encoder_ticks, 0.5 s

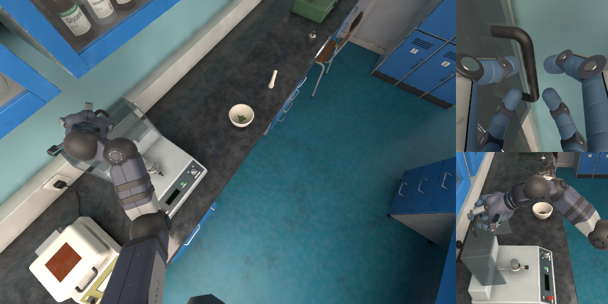R joints -55 34 95 -57 -67 85, 232 579 1264, 16 79 -59, 78 27 57, 39, tips 0 -28 146, 28 0 147, 0 28 147, -28 0 147. Torso joints 630. Base. Camera 246 32 1774, 30 21 -93, 58 -81 0
1424,2431,3124,1403,1289,3017,39,0,-28,146,28,0,147,0,28,147,-28,0,147,630,0,0,2048

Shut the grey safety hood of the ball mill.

1395,2430,3059,1561,1319,2864,39,0,-27,146,27,0,147,0,28,147,-28,0,147,630,0,0,2048
